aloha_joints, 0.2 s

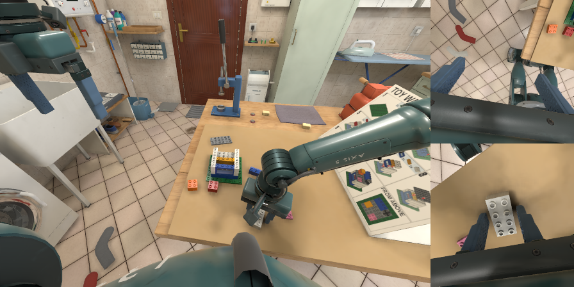R joints 108 22 -127 121 -90 56 -69, 335 -76 32, 0 1 -100, 28 96 1, 44. L joints -6 121 32 113 128 -98 36, 333 328 336, 0 0 -100, 0 -100 0, 110. Torso joints 371. Base. Camera 112 14 486, 74 12 -66, 16 -99 0
[-0.107, 2.111, 0.557, 1.969, 2.235, -1.705, 0.630, 1.00, 1.889, 0.375, -2.209, 2.118, -1.572, 0.972, -1.206, 0.40, 0.371, 0.000, 0.000, 0.000]

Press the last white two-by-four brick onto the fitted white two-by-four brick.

[-0.107, 2.111, 0.557, 1.969, 2.235, -1.705, 0.630, 1.00, 1.886, 0.375, -2.211, 2.117, -1.575, 0.970, -1.205, 0.04, 0.371, 0.000, 0.000, 0.000]
